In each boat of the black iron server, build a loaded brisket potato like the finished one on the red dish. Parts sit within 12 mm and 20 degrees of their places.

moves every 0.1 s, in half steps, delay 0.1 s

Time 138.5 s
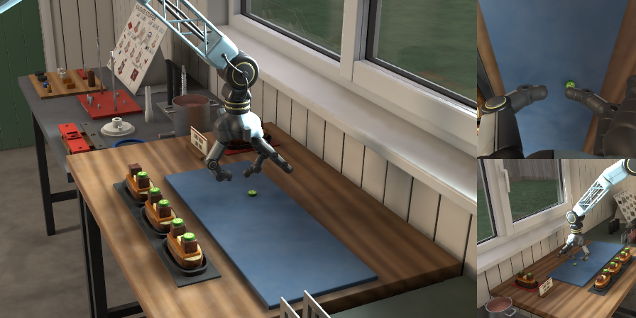C525 R501681625501600501592499539029t500473658i530624657m500525660r470625657e417539591

R528512504
R511504502
hold
hold
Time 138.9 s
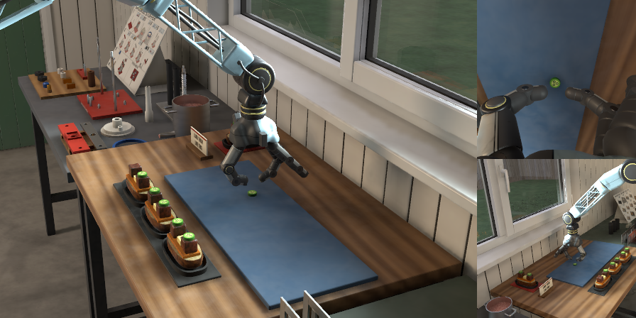C525 R509684626502600501592498539029t500473658i530624657m500525660r470625657e421546590

R498522500
R498540498
R500538498
R500520500t500502500m500498500
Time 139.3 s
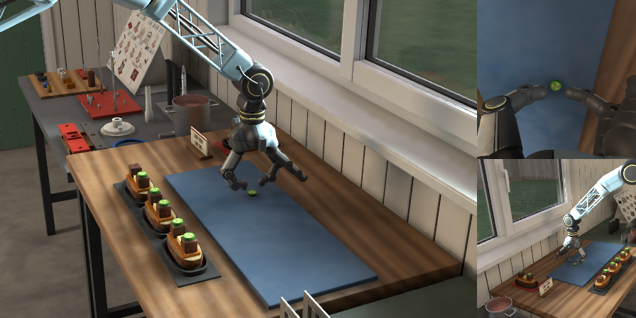C525 R509690626502600501592498539029t500473658i530624657m500525660r470625657e422549591

R498508500t500505500m500495500
R500506500m500495500
Rt500504500m500495500
R500500500t500503500m500495500
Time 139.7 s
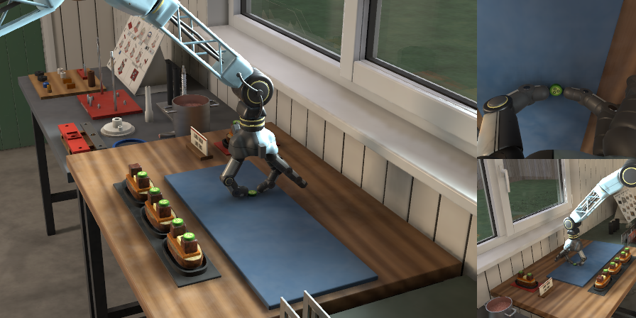C525 R509692626502600501592497539021t500477658i530624657m500521660r470625657e423550591

Rt500503500m500495500
Rt500503500m500495500
Rt500500499i500500501m500498498
Rt500501498i500496504m500495497r500496504
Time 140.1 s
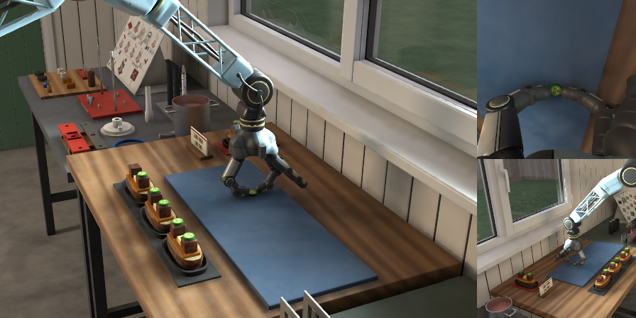C525 R509692626503600501592497539016t500478658i530624657m500518661r470625657e423550591

Ri500493506m500496497r500492507
Rt500503498i500493506m500495498r500491507
R500498500i500492506r500492507
R498488500i500492506m500496499r500494505
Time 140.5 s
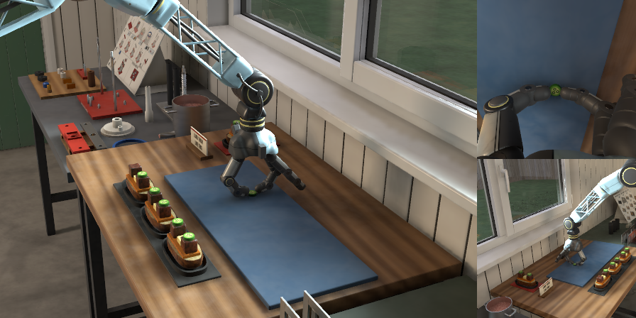C525 R509692626502600501592497539015t500478657i530618662m500516659r470617664e423550591

R492476500i500492506r500492505
R468468503i500492505r500495503
R438466508i500493505m500496498r500499501
R408466511
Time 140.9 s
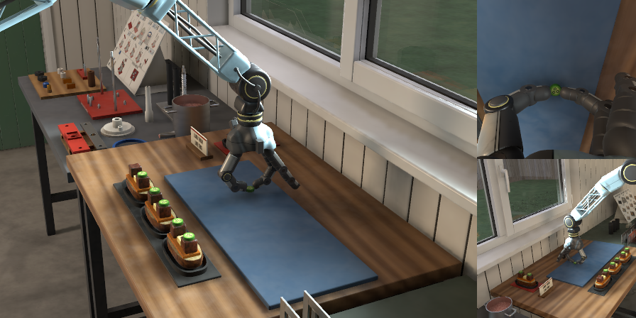C525 R504687627503600502592497539015t500478657i530608669m500516660r470605672e418541591

R390466513t500503499i500495502m500495498
R382468515i500499500r500503498e427424521
R380470515
R380474515i500497501
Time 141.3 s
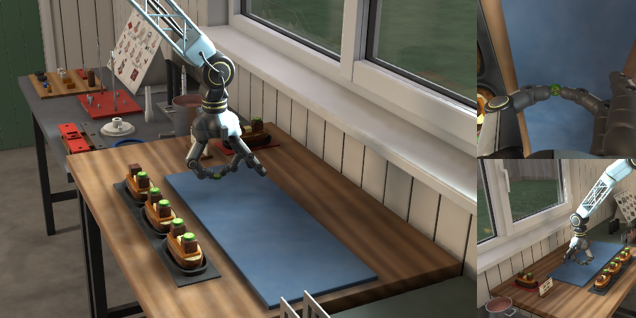C525 R480680630503600502592496539014t500478658i530604672m500516660r470610669e403524595

R380474513
R380476513
R380478515
R394484514
